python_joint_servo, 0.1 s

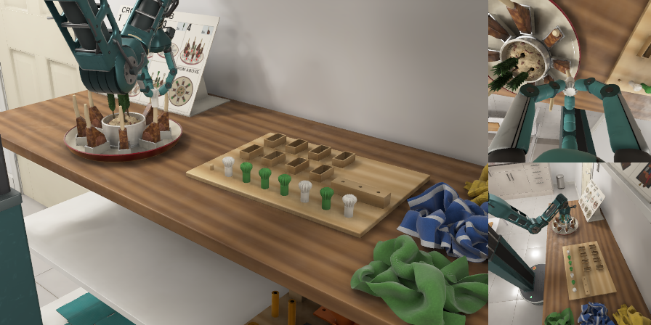R joints -25 23 100 29 -97 139, 460 225 1019, -2 -5 -100, -24 -97 5, 19, tips 0 -17 153, 16 9 152, -16 9 152. Torso joints 806. Base. Camera -402 -833 1415, 68 61 -40, 66 -75 -1
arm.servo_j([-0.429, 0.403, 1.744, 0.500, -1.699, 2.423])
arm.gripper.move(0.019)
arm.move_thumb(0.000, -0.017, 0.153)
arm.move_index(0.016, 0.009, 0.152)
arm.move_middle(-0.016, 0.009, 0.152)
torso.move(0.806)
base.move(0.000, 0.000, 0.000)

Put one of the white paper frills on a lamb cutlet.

arm.servo_j([-0.429, 0.395, 1.731, 0.499, -1.680, 2.413])
arm.gripper.move(0.004)
arm.move_thumb(0.000, -0.009, 0.150)
arm.move_index(0.006, 0.003, 0.147)
arm.move_middle(-0.006, 0.003, 0.147)
